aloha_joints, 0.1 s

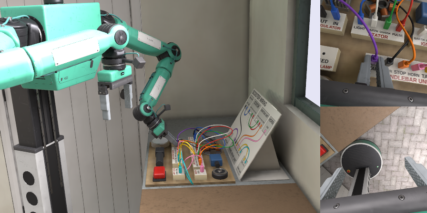R joints 76 57 -73 126 -93 99 -112, 456 -244 376, 0 0 -100, 1 -100 0, 110. L joints 49 55 -119 121 -9 -82 130, 377 323 49, 61 29 -74, 43 -90 0, 11. Torso joints 882. Base. Camera 1026 -1109 671, -43 86 -27, 90 43 -5
[0.855, 0.966, -2.070, 2.110, -0.156, -1.439, 2.271, 0.10, 1.333, 0.998, -1.276, 2.208, -1.617, 1.723, -1.963, 1.00, 0.882, 0.000, 0.000, 0.000]

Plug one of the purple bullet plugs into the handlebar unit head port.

[0.847, 0.959, -2.068, 2.090, -0.156, -1.423, 2.275, 0.00, 1.334, 0.996, -1.276, 2.205, -1.617, 1.724, -1.964, 1.00, 0.881, 0.000, 0.000, 0.000]
